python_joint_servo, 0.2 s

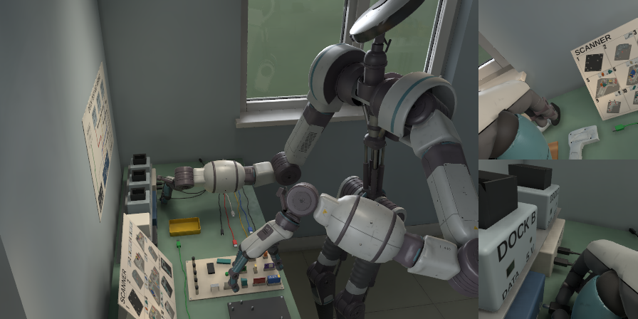R joints 16 15 14 82 -30 -79 107, 590 -626 741, 36 -19 -91, -38 -93 4, 0, tips 24 43 133, 27 70 136, 9 56 79. L joints 42 57 -38 123 41 -81 48, 604 273 1052, 0 0 -100, -100 0 0, 119, tips 21 14 152, 30 -130 154, 6 -130 154. Torso joints 569. Base. Camera 1069 1058 1911, -40 -78 -49, -89 46 1
right.servo_j([0.274, 0.265, 0.240, 1.427, -0.529, -1.376, 1.867])
right.gripper.move(0.000)
right.move_thumb(0.024, 0.043, 0.133)
right.move_index(0.027, 0.070, 0.136)
right.move_middle(0.009, 0.056, 0.079)
left.servo_j([0.729, 0.995, -0.663, 2.143, 0.707, -1.410, 0.842])
left.gripper.move(0.119)
left.move_thumb(0.021, 0.014, 0.152)
left.move_index(0.030, -0.130, 0.154)
left.move_middle(0.006, -0.130, 0.154)
torso.move(0.569)
base.move(0.000, 0.000, 0.000)

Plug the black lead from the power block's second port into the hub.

right.servo_j([0.288, 0.267, 0.243, 1.412, -0.522, -1.370, 1.866])
right.move_thumb(0.026, 0.051, 0.130)
right.move_index(0.029, 0.062, 0.131)
right.move_middle(0.009, 0.056, 0.078)
left.move_thumb(0.021, 0.013, 0.152)
